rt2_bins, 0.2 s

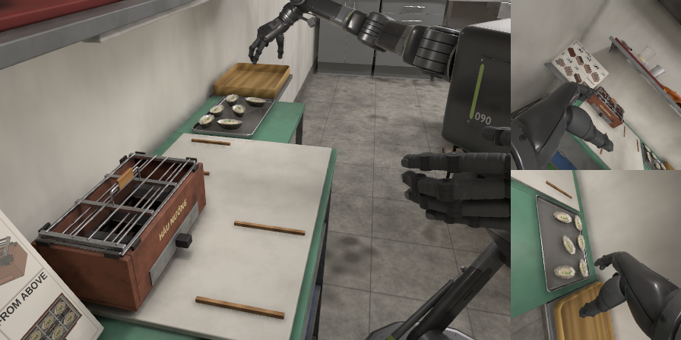R 143 -869 1024, 3 -34 -94, 100 7 0, 91, tips 15 -7 124, 24 100 126, 7 100 125, -10 40 66, -21 40 59. L 445 198 1204, 8 -97 -23, -99 -10 7, 96, tips 15 12 123, 21 -106 124, 4 -106 125, -13 -107 122, -28 -104 102. Base. Camera 787 465 1397, -36 -80 -49, -91 41 -1

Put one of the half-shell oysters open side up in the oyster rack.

0 128 128 128 128 128 128 12 128 128 128 128 128 128 128 128 128 128 128 128 128 128 128 128 128 128 128 128 128 0 128 128 128 128 128 128 128 128 128 128 128 128 128 128 128 134 106 143
